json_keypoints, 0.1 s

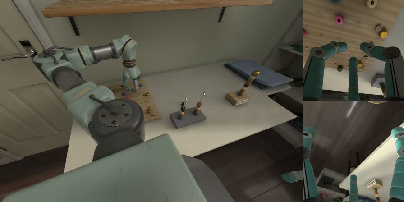R 450 -34 227, 0 0 -100, 0 100 0, 142, tips 0 -82 147, 71 41 147, -71 41 147. L 159 605 113, 0 0 -100, 79 61 0, 29, tips 0 23 146, 19 -11 147, -20 -12 147. Base. Head 67 46. Camera 54 77 550, 27 64 -72, 92 -38 0
{"right": {"points": [450.5, -34.1, 347.1, 450.3, -115.2, 227.2, 450.2, 46.9, 227.1], "thumb": [0.0, -81.8, 146.7], "index": [70.7, 40.8, 146.7], "middle": [-70.7, 40.8, 146.7]}, "left": {"points": [158.6, 606.0, 233.3, 178.5, 620.6, 113.3, 139.8, 590.3, 113.3], "thumb": [0.0, 22.7, 146.4], "index": [19.3, -11.0, 146.8], "middle": [-19.6, -11.7, 146.6]}, "base": [0.0, 0.0, 0.000], "head": [1.177, 0.799]}

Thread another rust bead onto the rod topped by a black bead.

{"right": {"points": [450.7, -33.9, 346.9, 450.6, -115.1, 227.0, 450.5, 47.0, 226.9]}, "left": {"points": [101.4, 655.0, 213.5, 121.5, 669.2, 93.6, 82.3, 640.3, 93.5], "thumb": [0.0, 22.2, 146.3], "index": [19.4, -11.0, 146.8], "middle": [-20.2, -11.5, 146.6]}, "base": [0.0, 0.1, 0.000], "head": [1.175, 0.799]}
